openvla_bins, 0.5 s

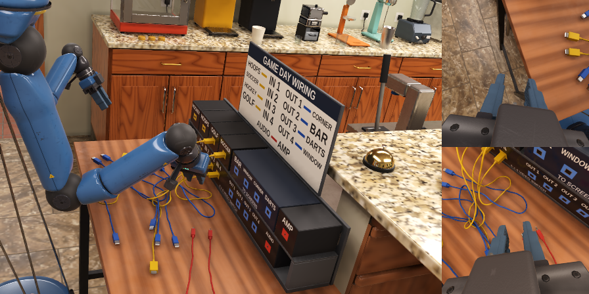R -69 83 1344, 11 46 88, 95 22 -24, 25. L -444 -164 1856, 47 82 32, -10 41 -91, 34. Base. Camera 1662, 14 -89 -44

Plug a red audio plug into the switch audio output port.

123 160 115 129 106 134 67 128 128 128 128 128 128 92 128 128 128
